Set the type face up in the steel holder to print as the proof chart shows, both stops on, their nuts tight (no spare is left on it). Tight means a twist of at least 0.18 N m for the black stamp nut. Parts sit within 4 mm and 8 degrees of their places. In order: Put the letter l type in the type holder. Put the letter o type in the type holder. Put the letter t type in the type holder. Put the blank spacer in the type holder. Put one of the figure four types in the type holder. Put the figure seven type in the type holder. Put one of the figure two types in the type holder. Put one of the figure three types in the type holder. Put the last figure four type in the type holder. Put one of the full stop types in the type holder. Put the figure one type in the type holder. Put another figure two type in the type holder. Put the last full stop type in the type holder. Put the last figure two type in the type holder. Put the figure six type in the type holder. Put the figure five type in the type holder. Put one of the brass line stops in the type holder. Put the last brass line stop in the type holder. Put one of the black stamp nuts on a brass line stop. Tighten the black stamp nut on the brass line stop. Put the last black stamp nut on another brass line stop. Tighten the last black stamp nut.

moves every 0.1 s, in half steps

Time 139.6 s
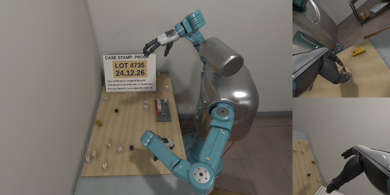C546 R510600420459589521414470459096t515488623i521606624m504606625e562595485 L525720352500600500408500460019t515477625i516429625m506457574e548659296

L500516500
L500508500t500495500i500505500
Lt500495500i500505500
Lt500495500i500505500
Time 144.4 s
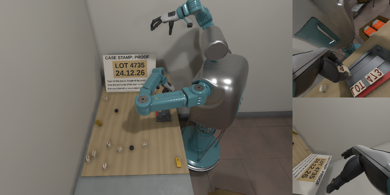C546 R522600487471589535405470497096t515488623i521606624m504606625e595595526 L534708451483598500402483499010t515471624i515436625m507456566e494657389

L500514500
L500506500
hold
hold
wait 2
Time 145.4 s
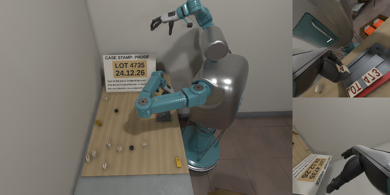C546 R522600487471589535405470497096t515488623i521606624m504606625e595595526 L534713450484599500401484498010t515471624i515436625m507456566e494661386

L501522502
L501514502
L504506501
L505502503499500498500
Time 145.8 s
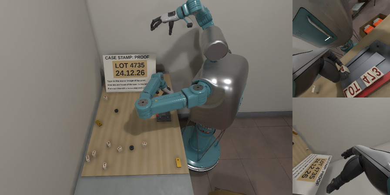C546 R522600487471589535405470497096t515488623i521606624m504606625e595595526 L534716450484599500401484498010t515471624i515436625m507456566e494662387

L499502503500500487500
L491502505501500477500
L489504506501500477500
L490504509500500481500
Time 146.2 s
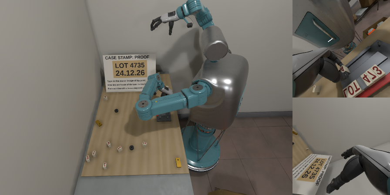C546 R521600487471589535405470497096t515488623i521606624m504606625e595595526 L534717451496600500400496498010t515471624i515436625m507456566e495664386

L496506506
L499508503t500496499i501503499
Lt500499500i500501500
L500502500500500500500t500501500i500499500
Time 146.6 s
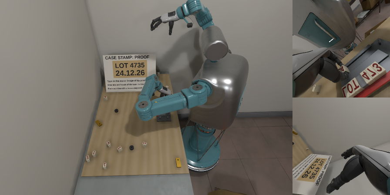C546 R522600487471589535405470497096t515488623i521606624m504606625e595595526 L533718452501600500400501498011t515471624i516435625m507456566e495666386

Lt500502500
Lt500502500i500498500
Lt500502500i500498500
Lt500505500i500495500m500500501
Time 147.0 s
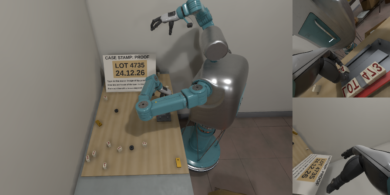C546 R522600487471589535405470497096t515488623i521606624m504606625e595595526 L533718452501600500400501498014t515474624i515433625m507456566e495666386

Lm500500502
Lm500501505
Li500498500m500500505
Lm500500505
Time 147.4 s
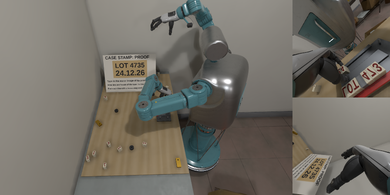C546 R522600487471589535405470497096t515488623i521606624m504606625e595595526 L533718452501600500400501498020t515478624i515429625m507456571e495666386

hold
hold
L500488500
L500474500e497480503
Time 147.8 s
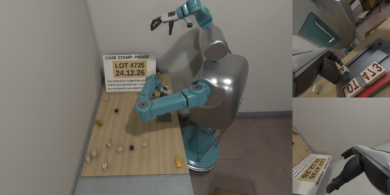C546 R522600487471589535405470497096t515488623i521606624m504606625e595595526 L533717452501600500400501498021t515478624i515428625m507456574e495665386

L500456506500498500500
L502444520502494499500
L509446554505484496500
L516458587509474495500
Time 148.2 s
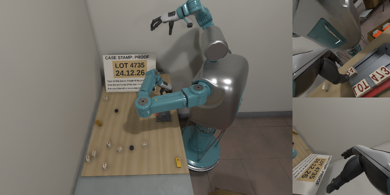C546 R522600487471589535405470497096t515488623i521606624m504606625e595595526 L534707457501600502400502492021t515478624i515428625m507456574e494661389

L520472613511464494500
L522482627513458496500e495494577
L520488634514454498500
L514492636513448500500
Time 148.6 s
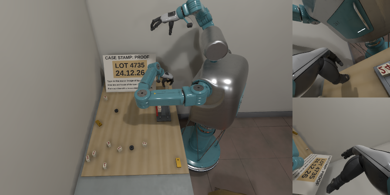C546 R522600487471589535405470497096t515488623i521606624m504606625e595595526 L539702483502599510407506465021t515478624i515428625m507456574e493660405

L506496637514440504500
L496498636513432506500
L484502627509428510500
L477506619506424511500
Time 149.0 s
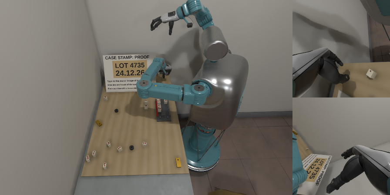C546 R522600487471589535405470497096t515488623i521606624m504606625e595595526 L538702511492599515432506427021t515478624i515428625m507456574e495656422

L467510618502416512500
L460514616500410513500e548480604
L458524606500416513500e559492605
L464532589499428511500
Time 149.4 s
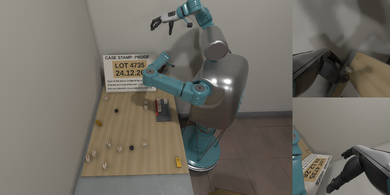C546 R522600487471589535405470497096t515488623i521606624m504606625e595595526 L530705534478597504485501401021t515478624i515428625m507456574e505652443

L473542561498450507500
L484544535499472504500
L492534515501488504500e516534516
L497522505e506532504
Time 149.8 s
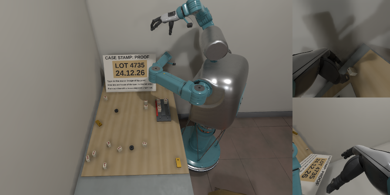C546 R522600487471589535405470497096t515488623i521606624m504606625e595595526 L526713543475597497510500401021t515478624i515428625m507456574e513657453

L498510501501498502500e502518499
L497504499
hold
hold
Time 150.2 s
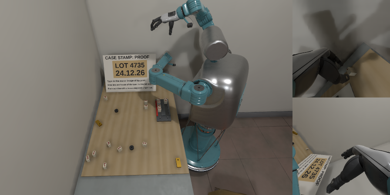C546 R522600487471589535405470497096t515488623i521606624m504606625e595595526 L526714543474597497511500401021t515478624i515428625m507456574e513659453

hold
hold
L500510500
L498520501e502524499
L498526501e504532499
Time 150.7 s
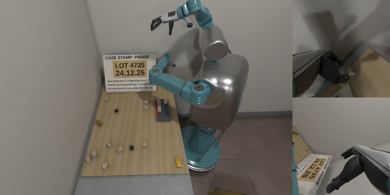C546 R522600487471589535405470497096t515488623i521606624m504606625e595595526 L526716543474597497511500401021t515478624i515428625m507456574e513662452

L499526498t501497500i500502500e503530497
L500520500t501495500i500504500
L500514500t500495500
L500508500t500496500i500504500
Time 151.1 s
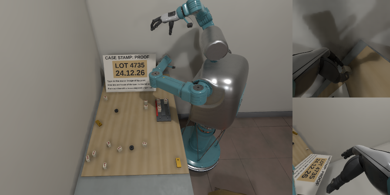C546 R522600487471589535405470497096t515488623i521606624m504606625e595595526 L526720543474597497511500401015t515474624i516431625m507456574e514666452

L500504500t500496500i500504500
L500502500t500496500i500504500
Lt500496500i500504500
Lt500499499i500501499
Lt500496499i500504499m500500498
Lm500500497
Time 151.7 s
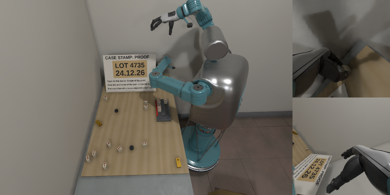C546 R522600487471589535405470497096t515488623i521606624m504606625e595595526 L526721543474597497511500401010t515471624i515434625m507456573e514666452

L500494500t500495499i500505499m500500497
L500484500m500500497
L500468500m500500497
L500450500i501505499m500500497
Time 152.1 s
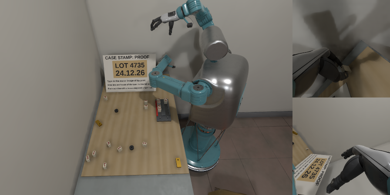C546 R522600487471589535405470497096t515488623i521606624m504606625e595595526 L526718543474597497511500401010t515470624i515435625m507456569e513665452

L506430492495498497500
L515416481490498495500
L526426452484506495500
L532456416479518494500e467464464
